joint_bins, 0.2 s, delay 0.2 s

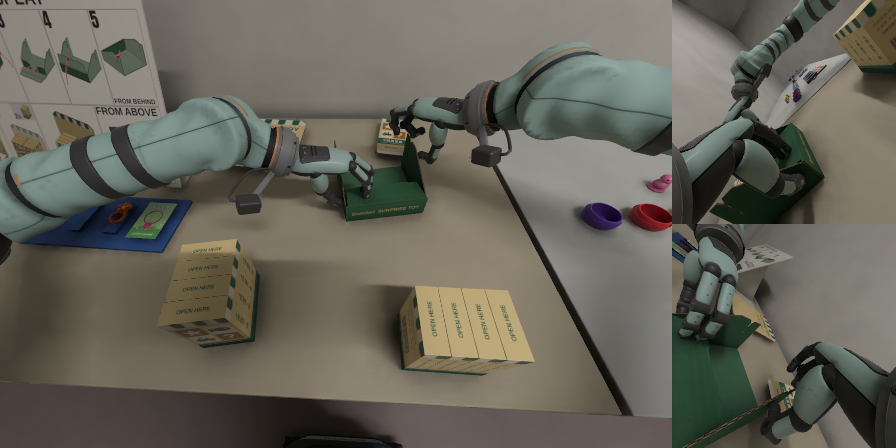R joints 113 73 -81 103 97 -35 25, 665 -96 70, 23 25 -94, 65 68 34, 30, tips 12 10 91, 13 68 91, 6 37 63. L joints 96 61 -60 106 117 -44 -8, 571 -2 41, 8 -38 -92, -19 90 -39, 31, tips 12 -18 104, 18 -61 106, 4 -62 106. Torso joints 60. Base. Head 3 29. Camera 296 4 327, 61 4 -79, 4 -100 -2

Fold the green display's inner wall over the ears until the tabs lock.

128 128 128 128 128 128 128 93 128 128 128 128 128 128 128 128 128 152 123 111 123 127 105 161 94 128 128 128 128 128 127 128 129 127 128 128 128 128 128 128
